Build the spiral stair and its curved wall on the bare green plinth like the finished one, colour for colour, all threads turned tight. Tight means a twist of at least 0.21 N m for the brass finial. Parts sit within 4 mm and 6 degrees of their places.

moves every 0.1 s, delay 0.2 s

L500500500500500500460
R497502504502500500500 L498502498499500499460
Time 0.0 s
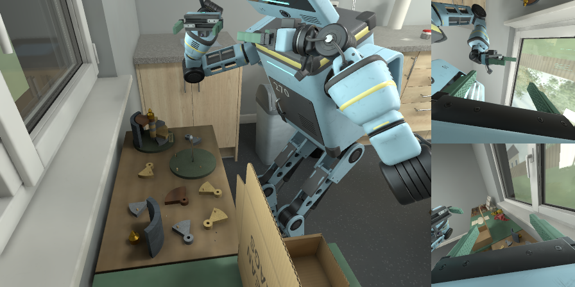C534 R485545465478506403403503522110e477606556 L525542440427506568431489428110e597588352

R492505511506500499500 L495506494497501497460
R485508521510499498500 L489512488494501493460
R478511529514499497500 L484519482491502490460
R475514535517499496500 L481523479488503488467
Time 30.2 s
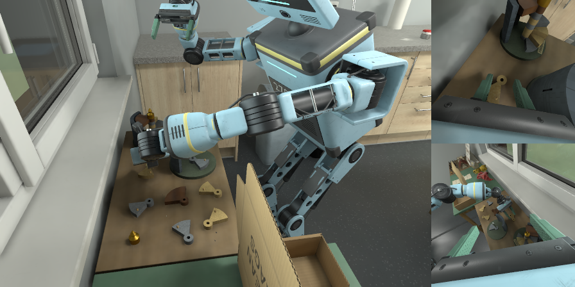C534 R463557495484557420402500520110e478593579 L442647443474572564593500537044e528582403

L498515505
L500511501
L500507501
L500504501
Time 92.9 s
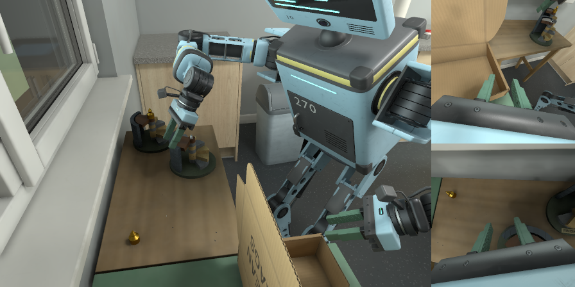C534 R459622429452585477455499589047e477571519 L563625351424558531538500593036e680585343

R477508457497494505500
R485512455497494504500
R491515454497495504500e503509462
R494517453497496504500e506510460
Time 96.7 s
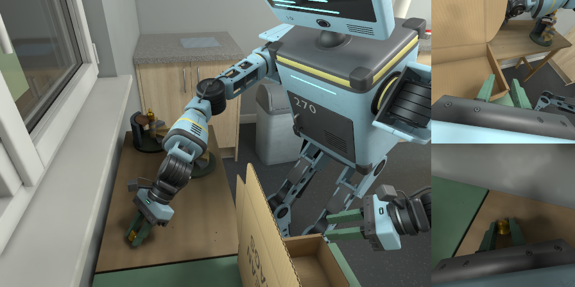C534 R445655366447572455436500577027e498597462 L563625351424558531538500593036e681586343

R501491500
R505485503
R511484508
R521487515
R531492522e480487528
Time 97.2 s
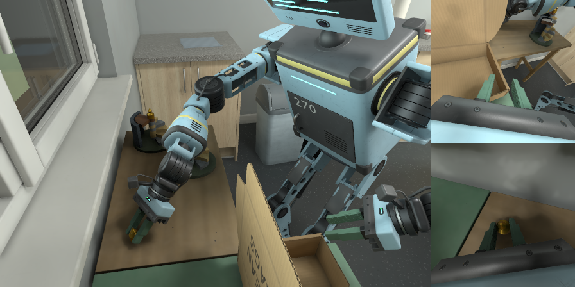C534 R448650367447571455436500577027e494593466 L563625351424558531538500593036e681586343

R538496526
R542499528
R541502527
R537504525
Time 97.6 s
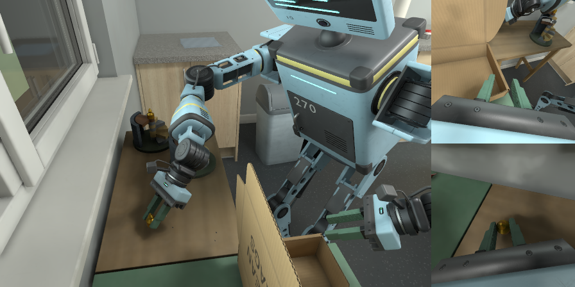C534 R461648377446571454436500576027e486590478 L563625351424558531538500593036e680586343

R528508519e496502509
R518512512
R508511505501500500500
R502508501
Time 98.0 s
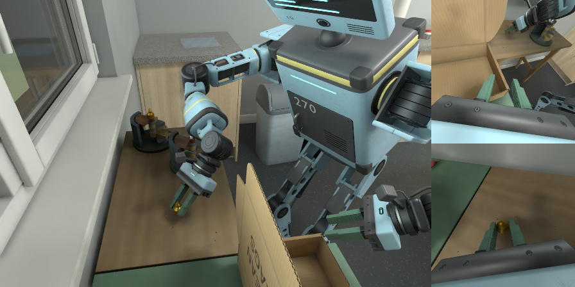C534 R475650386446571454436501576027e483591483 L563625351424558531538500593036e681586343

R501505500
hold
R500501500
hold
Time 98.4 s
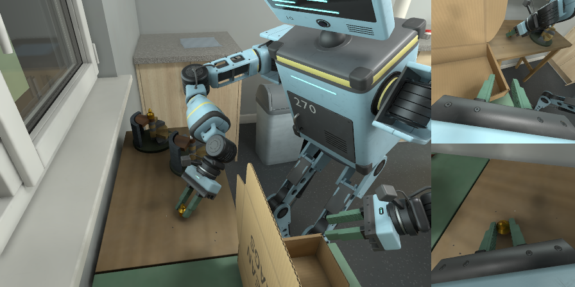C534 R476653387446571455436500577027e484592483 L563625351424558531538500593036e681586343

hold
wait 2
R500501500
R500503500
R500504500
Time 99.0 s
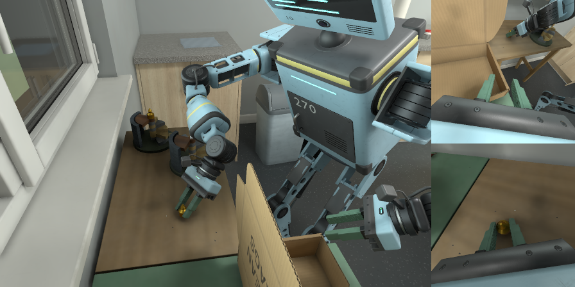C534 R476654387446571455436500577027e484592483 L563625351424558531538500593036e681586343

R500505500
R500505500
R501505500
R500500500
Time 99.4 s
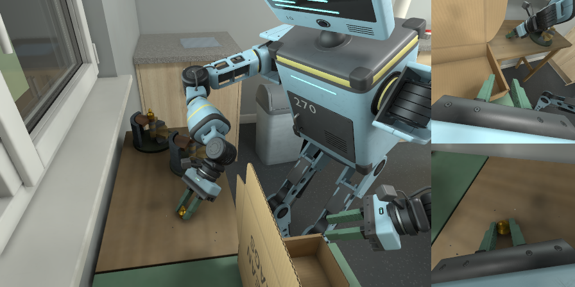C534 R476655387446571455436500577027e484594483 L563625351424558531538500593036e680586343

hold
R500500500
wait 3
R500500500500500500511
hold
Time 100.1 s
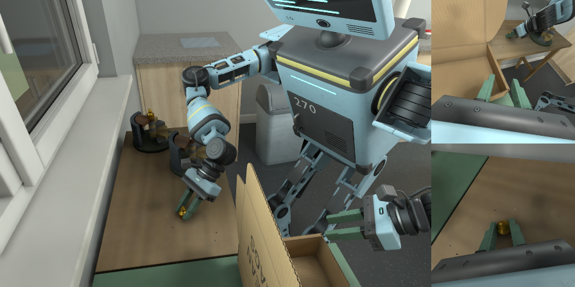C534 R476655387446571455436500577027e484594483 L563625351424558531538500593036e681586343

hold
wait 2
R502499502
R504497503
R508492507
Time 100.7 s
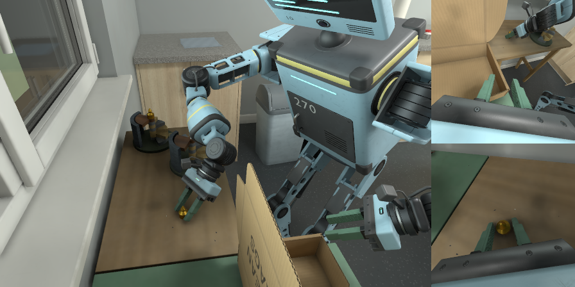C534 R476655387446571455436500577038e484594483 L563625351424558531538500593036e681586343

R513487511
R518483514501501499500
R520481516501501498508
R517483514503501496500
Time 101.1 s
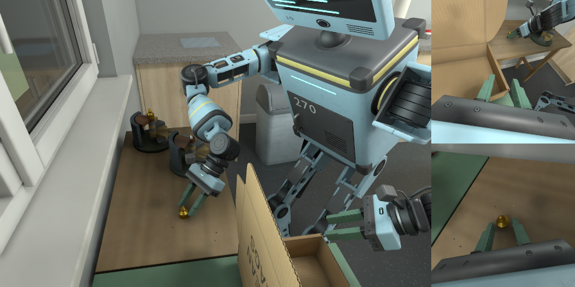C534 R481651391447572455436500577038e483591486 L563625351424558531538500593036e681586343

R510488509506503494500e499486498
R502493502508505491500
R495497496509505488500
R491499494510505486500
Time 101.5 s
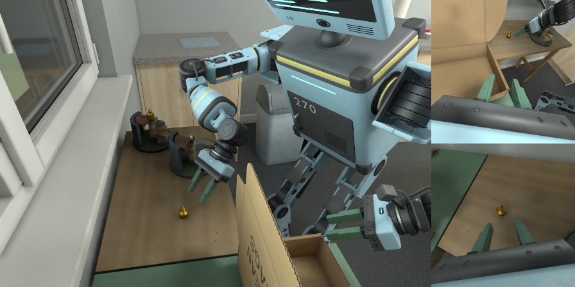C534 R486645396450578461438500579046e482586486 L563625351424558531538500593036e680586343

R491499493509506485500
R492499493509506485500
R492499492509506486500
R492499492509506486500
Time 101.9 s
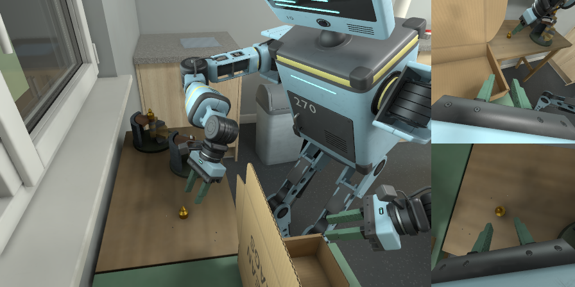C534 R483644394466591477446500584046e484585480 L563625351424558531538500593036e680586343

R492498493508506485500
R492498493507506485500
R492498493506505487500
R495498495505504490500
